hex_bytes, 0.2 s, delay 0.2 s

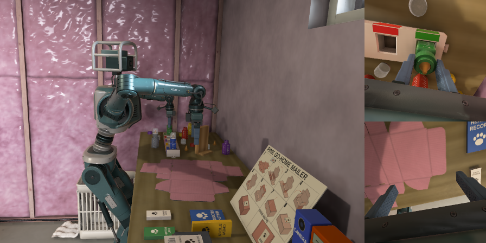R 69 343 1271, 0 100 0, 6 0 -100, 110. L -82 494 2182, 0 100 0, -3 0 100, 38. Base. Camera 1424, 1 21 98, 100 -4 0

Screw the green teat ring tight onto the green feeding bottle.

8008008008008008000008008008008008008008D6800800800
